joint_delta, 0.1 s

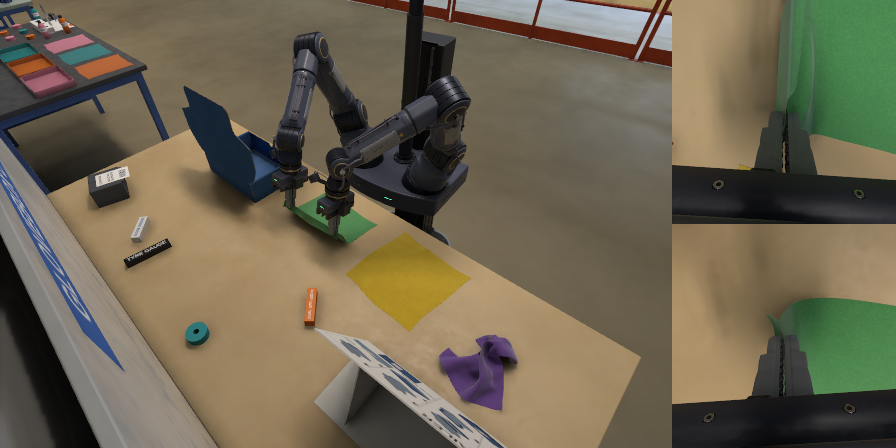R joints -29 33 -13 95 -21 51 123, 508 -102 864, 19 -1 -98, -98 7 -19, 2. L joints -9 34 15 92 -37 56 -53, 518 91 864, 19 -2 -98, -98 7 -19, 2. Torso joints 390. Base. Camera 1095 649 1675, -52 -49 -70, -64 77 -6

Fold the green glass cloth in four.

R461465479562462453547498 L488460492563473452537498 B500500500
